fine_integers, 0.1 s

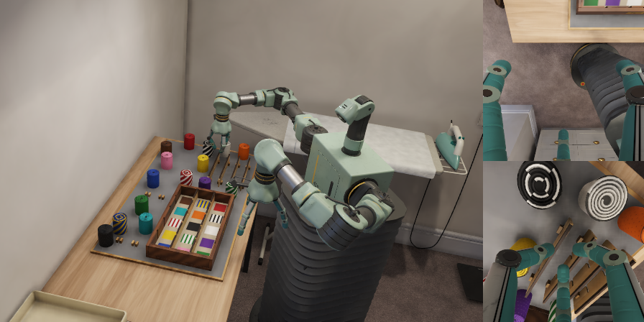R 302 -596 905, 0 0 -100, -87 50 0, 30, tips 0 -23 146, 20 11 147, -20 11 147. L 422 163 1126, 0 0 -100, 0 -100 0, 142, tips 0 82 147, 71 -41 147, -71 -41 147. Base. Camera 900 1118 2014, -32 -78 -54, -94 32 10
30195,-59602,90531,15759,-27173,0,2959,0,-2275,14640,1968,1135,14681,-1995,1128,14688,42204,16344,112623,-31368,-28,-12,14210,0,8201,14657,7110,-4105,14653,-7109,-4104,14653,0,0,0

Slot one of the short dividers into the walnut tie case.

30298,-59560,88480,15769,-27176,3,2956,0,-2323,14663,1962,1120,14685,-1990,1113,14693,42183,16333,112634,-31365,-25,-19,14210,0,8202,14656,7110,-4105,14652,-7109,-4104,14653,7,-21,-1
